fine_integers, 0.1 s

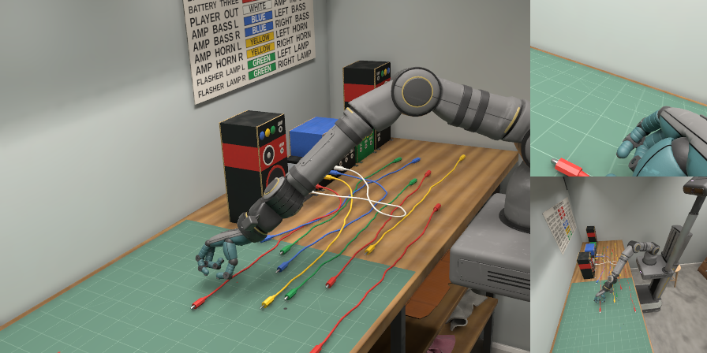R 581 382 39, 3 53 -85, 100 -3 2, 10, tips 14 23 90, 14 56 92, 5 36 62. Base. Camera -161 1212 664, 54 -76 -35, -83 -56 -7
58104,38160,3914,-19381,-18960,-5727,1041,1407,2311,9004,1430,5599,9179,481,3623,6179,0,0,0

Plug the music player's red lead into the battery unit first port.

58353,38617,3536,-19273,-19074,-5931,1014,1410,2294,9005,1385,5592,9165,524,3640,6126,1,23,0
